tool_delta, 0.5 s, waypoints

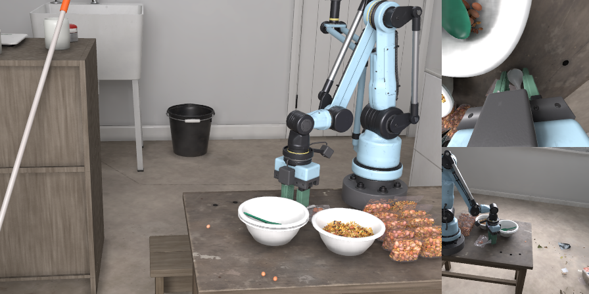R 186 582 1269, 0 100 0, -69 0 73, 32. Camera 597, 1 32 95, 100 -3 0

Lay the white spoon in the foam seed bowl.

R512467440500498501492
